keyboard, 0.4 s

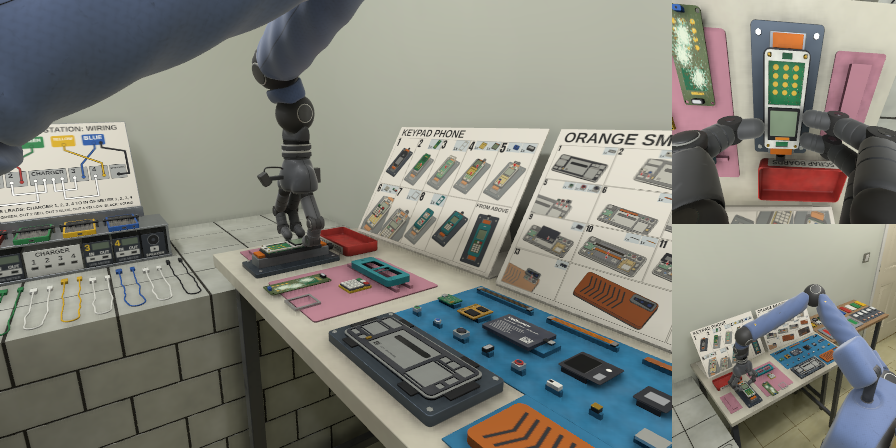R -84 259 876, -1 100 2, -50 -2 87, 42, tips 0 -34 158, 15 30 160, -15 30 160. Base. Camera 303, -1 25 97, 100 3 0

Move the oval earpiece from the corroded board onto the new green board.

> r5 x1
